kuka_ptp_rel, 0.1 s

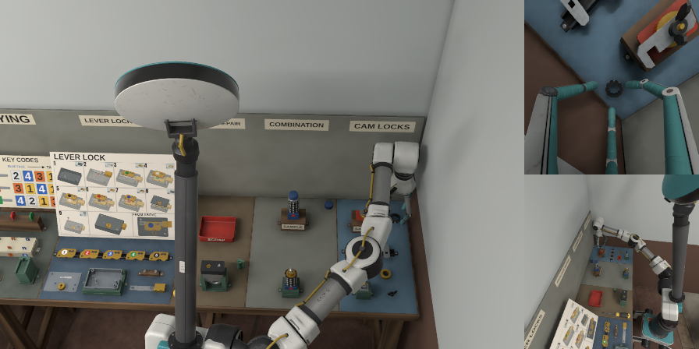R joints 129 38 -102 42 97 -99 -27, 799 -509 30, 1 -4 -100, 87 50 -1, 59, tips 0 -36 200, 31 18 200, -31 18 200. Torso joints 107. Base. Camera -536 -409 1668, 64 18 -74, 23 -97 -3

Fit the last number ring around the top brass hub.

PTP_REL {A1 0.01, A2 0.60, A3 0.14, A4 1.09, A5 0.13, A6 0.31, A7 0.55}
GRIP(53.5)
SET_thumb({thumb_x 0.0, thumb_y 1.6, thumb_z 0.0})
SET_index({index_x -1.5, index_y -0.4, index_z 0.0})
SET_middle({middle_x 1.6, middle_y -1.0, middle_z -0.5})
